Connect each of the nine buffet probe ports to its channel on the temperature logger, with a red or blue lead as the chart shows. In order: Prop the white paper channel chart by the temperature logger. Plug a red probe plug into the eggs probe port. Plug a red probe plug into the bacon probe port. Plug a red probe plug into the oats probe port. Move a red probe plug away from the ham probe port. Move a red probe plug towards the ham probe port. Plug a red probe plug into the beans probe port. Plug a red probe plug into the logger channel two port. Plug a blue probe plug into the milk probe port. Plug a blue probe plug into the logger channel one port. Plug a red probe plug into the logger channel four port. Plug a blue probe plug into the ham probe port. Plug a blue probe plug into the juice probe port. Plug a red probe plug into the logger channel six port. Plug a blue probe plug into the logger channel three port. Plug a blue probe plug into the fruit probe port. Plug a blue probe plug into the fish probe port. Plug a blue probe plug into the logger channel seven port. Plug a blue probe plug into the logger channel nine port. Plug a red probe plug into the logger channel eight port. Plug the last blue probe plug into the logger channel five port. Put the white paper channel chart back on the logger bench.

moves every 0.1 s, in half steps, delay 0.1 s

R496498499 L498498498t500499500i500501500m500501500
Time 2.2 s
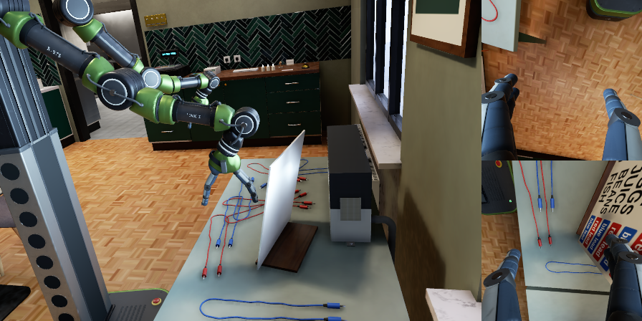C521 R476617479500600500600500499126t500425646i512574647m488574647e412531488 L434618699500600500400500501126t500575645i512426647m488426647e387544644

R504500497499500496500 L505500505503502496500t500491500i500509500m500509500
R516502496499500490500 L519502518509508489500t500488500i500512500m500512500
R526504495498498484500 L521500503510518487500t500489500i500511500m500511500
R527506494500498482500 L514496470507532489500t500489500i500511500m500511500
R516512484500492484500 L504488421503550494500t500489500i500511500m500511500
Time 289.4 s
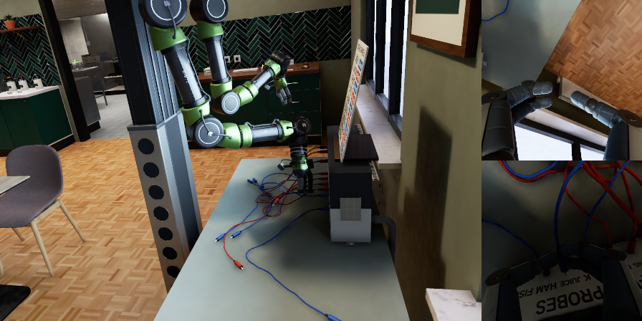C521 R541652539516599505535490593004t500488625i512506630m488512630e460575522 L542601689516599502473502596024t500521630i512480630m488480630e471577626

R533540491
R525524493
R515514495
hold
R502502498
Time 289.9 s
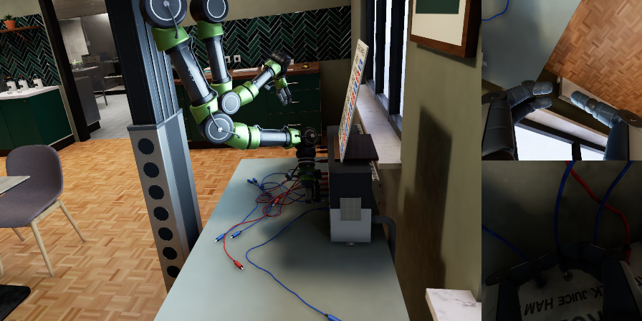C521 R547660538516599505535490593004t500488625i512506630m488512630e468574524 L542601689515599502473502596024t500521630i512480630m488480630e471577626

hold
hold
hold
R505502497500492500500
R511506496500488500500
R517506494500488500500
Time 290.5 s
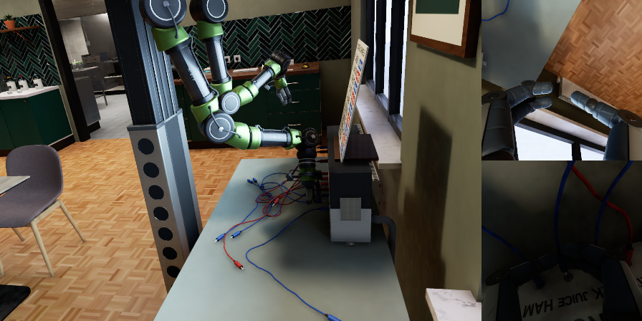C521 R548661538516599505534490593004t500488625i512506630m488512630e468573524 L542601689515599502473502596024t500521630i512480630m488480630e471577626

R519504494500492500500
R521500493
R521498493
hold
R510496498
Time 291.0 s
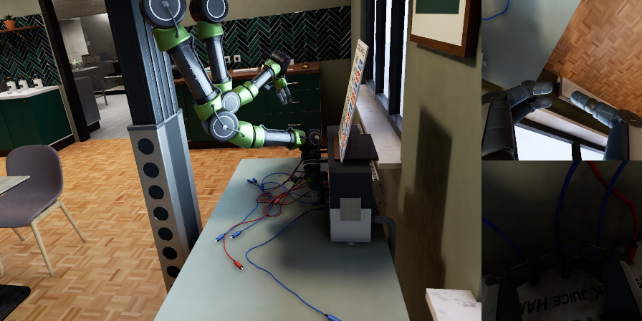C521 R552662537516599506529490595004t500488625i512506630m488512630e472572525 L542601689515599502473502596024t500521630i512480630m488480630e471577626

hold
hold
hold
R512496497t500512493i500487492m500488493
R520494498
R528494498t500513492
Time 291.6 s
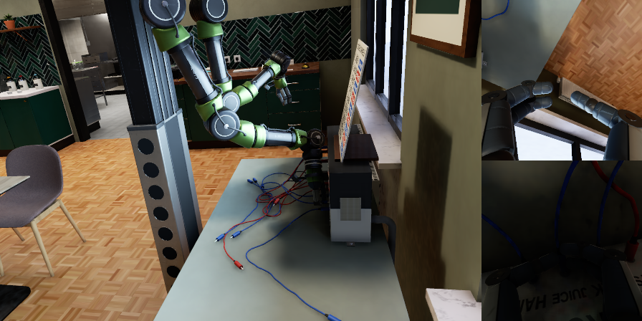C521 R553662536516599506529490595004t500488625i512506630m488512630e473572525 L542601689515599502473502596024t500521630i512480630m488480630e471577626

R534492497i500487492
R536490496m500488493
R536490496
hold
R528496496502500498500
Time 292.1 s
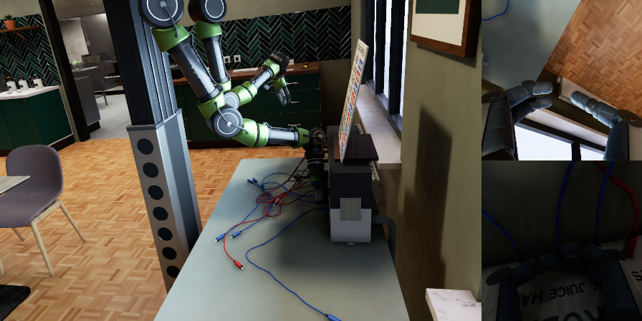C521 R555661536515599505529490595002t500489625i512506630m488511630e477571526 L541601689516599502473502596024t500521630i512480630m488480630e471577626

hold
R526498497
R518500496
R509502496
R500504498
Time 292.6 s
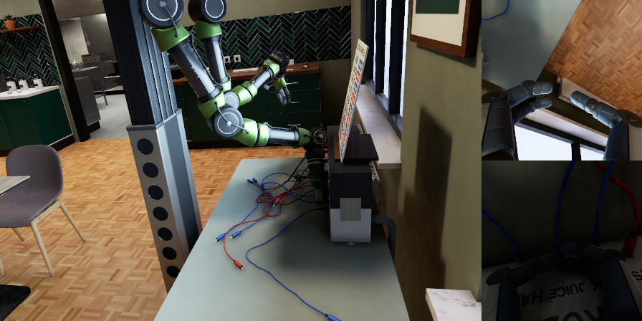C521 R555661536515599506529490595002t500489625i512506630m488511630e477571526 L541601689516599502473502596024t500521630i512480630m488480630e471577626

R493506497
R493506497
R493506497
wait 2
R498502500t500512494
R498498502t500507497i500493495m500493495
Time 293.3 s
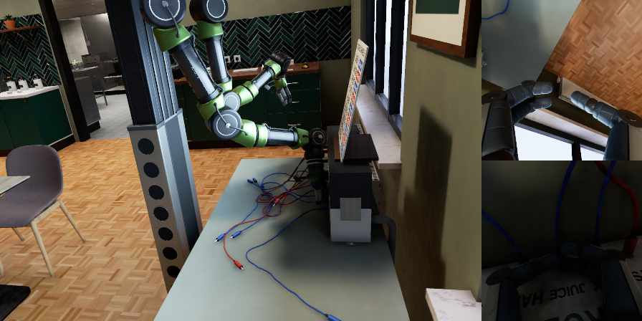C521 R554661536516599506529490595002t500489625i512506630m488511630e475571525 L542601689515599502473502596024t500521630i512480630m488480630e471577626

Rt500497502i500505499m500502499
R498498502t500491505i500513501m500508501
Rt500490505i500514501m500509501
Rt500490504
Rt500496501i500505500
Rt500499500m500501500
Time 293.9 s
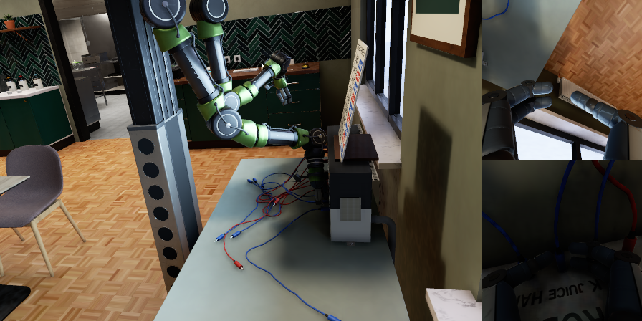C521 R554661537516599506529490595022t500479630i512518630m488519631e475571525 L542601689515599502473502596024t500521630i512480630m488480630e471577626

Rt500501500
Ri500502501
hold
Ri500502501
R494488501
R484464503
R468442505
R453426508i500499500
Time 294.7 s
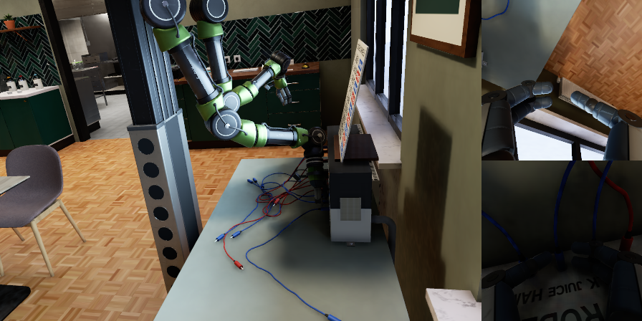C521 R554658537516599506529490595025t500478630i512521631m488520631e471573525 L542601689515599502473502596024t500521630i512480630m488480630e471577626

R438422497502508498500
R429420476506524491500
R414434453513546483500
R396458434519568475500
R379476430525584472500
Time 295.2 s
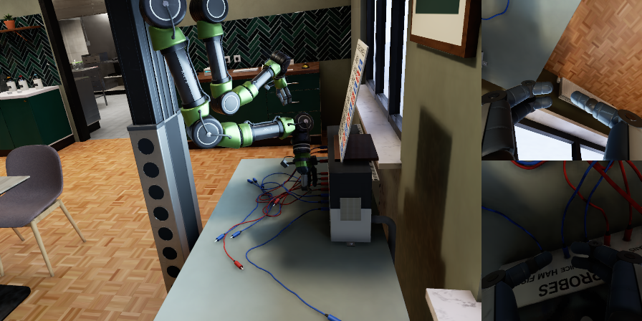C521 R541644534523597507542484589025t500478630i512520631m488520631e451577518 L542601689515599502473502596024t500521630i512480630m488480630e471577626

R372486439529594473500
R375482461532598477500
R385478488535598482500
R397472516536598488500
R411468544538598494500
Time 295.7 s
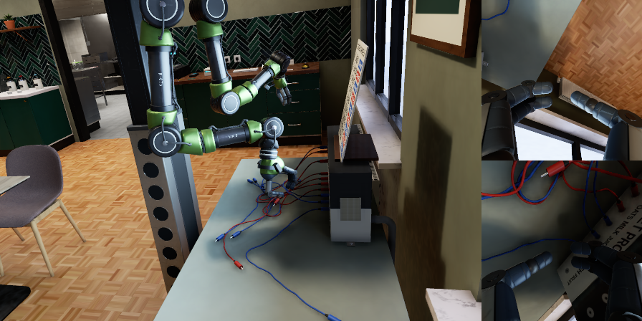C521 R520640525542591505579461548025t500478630i512520631m488520631e426575511 L542601689516599502473502596024t500521630i512480630m488480630e471577626

R428464575538598504500
R448464601536598515500
R479474623531596530500
R515492636524590544500
R552520626510578557500
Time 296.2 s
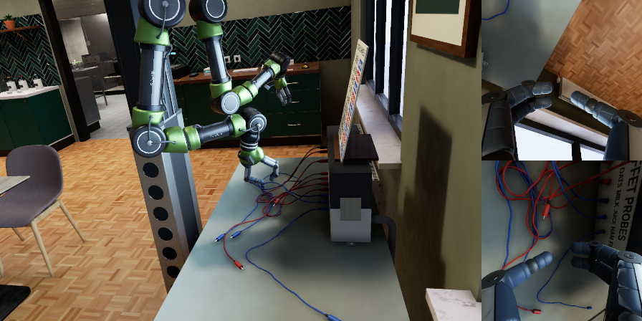C521 R506634540541591498589460478025t500478630i512520631m488520631e419573506 L542601689516599502473502596024t500521630i512480630m488480630e471577626

R581550599495564564500
R586576566488546560500
R560596534490528539500
R530598514494514520500
R507586503
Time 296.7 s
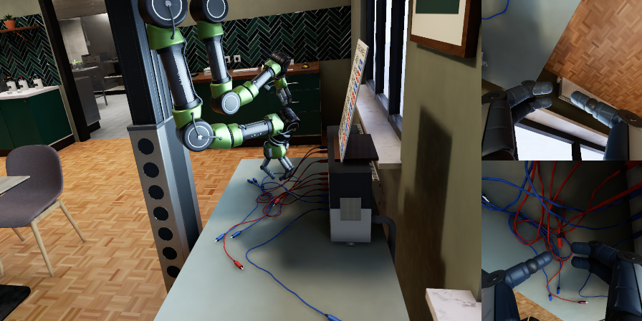C521 R519647558499599486579492440025t500478630i512520631m488520631e456576521 L542602689515599502473502596024t500521630i512480630m488480630e471577626

R498562498
R498540498
R498522498
R500512500
hold
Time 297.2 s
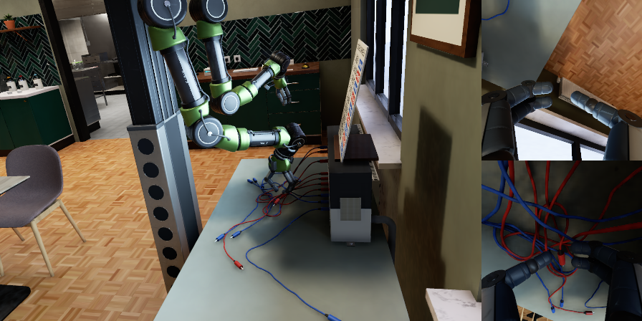C521 R519657558498599486579493439025t500478630i512520631m488520631e459576522 L542601689516599502473502596024t500521630i512480630m488480630e471577626

hold
hold
hold
R487506486507500494500
R478514474514500489500
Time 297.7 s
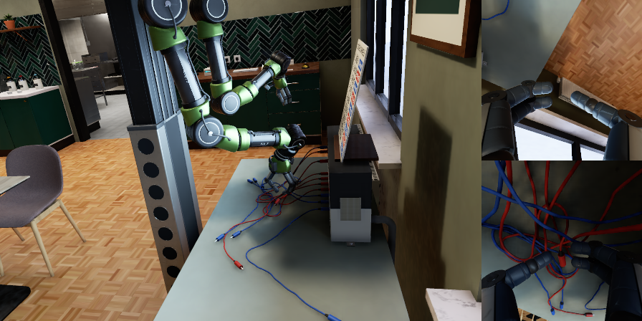C521 R519658559498599486579493439025t500478630i512520631m488520631e459576522 L542601689515599502473502596024t500521630i512480630m488480630e471577626

R473524471516500488500
R478526476514500489500
R486528484
R492528491
R497522497
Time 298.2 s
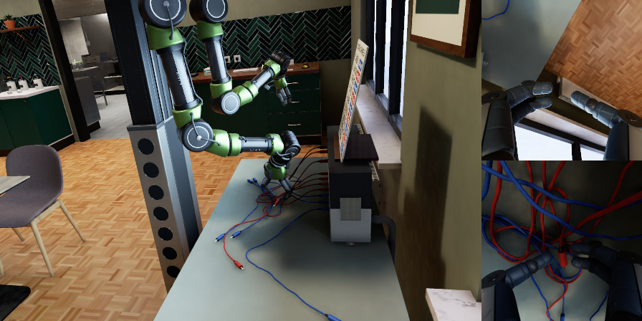C521 R516662555504600494578493438025t500478630i512520631m488520631e451577518 L542601689516599502473502596024t500521630i512480630m488480630e471577626

R498512498
hold
hold
hold
hold
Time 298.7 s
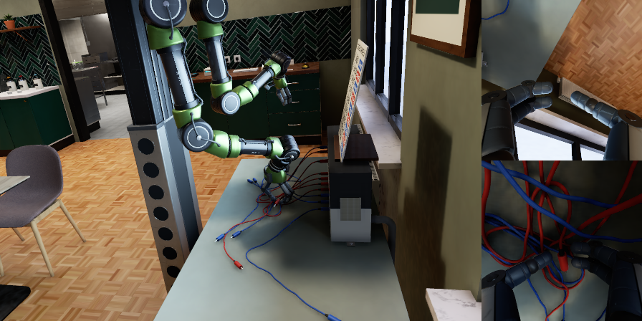C521 R516665554505600495578493438025t500478630i512520631m488520631e451577518 L542601689515599502473502596024t500521630i512480630m488480630e471577626

R498502498
R499504496
hold
hold
R498500498
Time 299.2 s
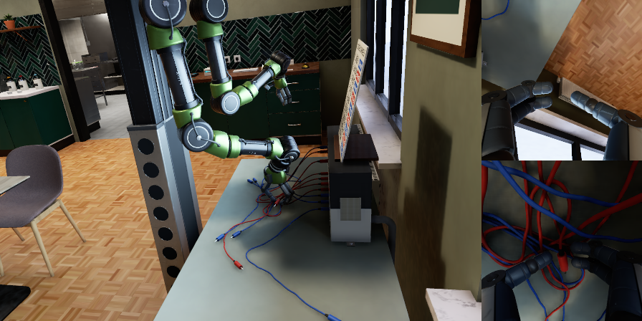C521 R516666554505600495578493438025t500478630i512520631m488520631e452577518 L542601689515599502473502596024t500521630i512480630m488480630e471577626

hold
Rt500500499
hold
Rt500505500i500495500m500495500
hold
Ri500495500m500495500
Rt500505500i500495500m500495500
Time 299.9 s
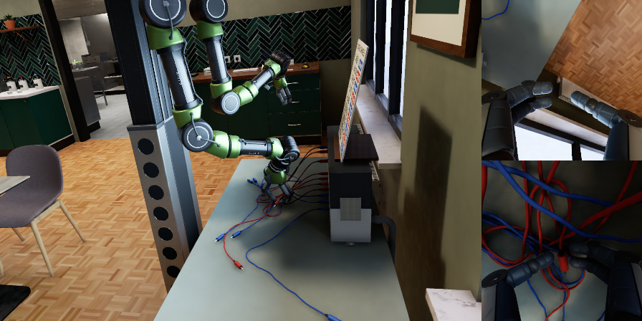C521 R516666554505600495578493438018t500482629i512517631m488517631e451577518 L542601689515599502473502596024t500521630i512480630m488480630e471577626

Rt500505500i500495500m500495500
Rt500505500i500495500m500495500
Rt500499500i500495500m500500499
Ri500497499m500500499
Rt500507496i500496497m500495497
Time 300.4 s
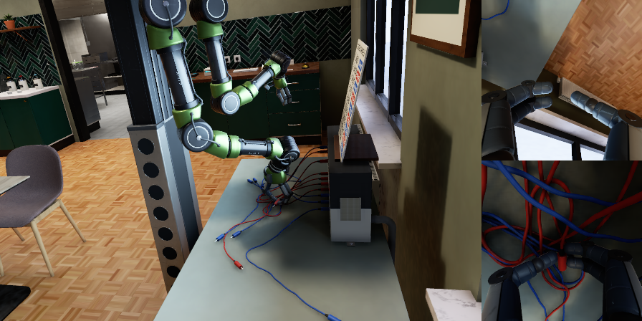C521 R516666554505600495578493438008t500486630i512511631m488513631e451577518 L542601689515599502473502596024t500521630i512480630m488480630e471577626

Rt500513492i500493495m500490495
Rt500517490i500490494m500488494
Rt500515490
Rt500514491
hold
